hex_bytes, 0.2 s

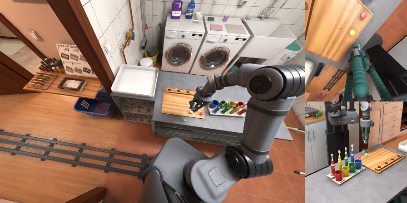R 307 686 334, -1 100 1, 94 1 -35, 25. Base. Camera 841, 0 87 50, 100 0 0

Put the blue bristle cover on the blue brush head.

930A4A6A07F77F6747D3D800800800
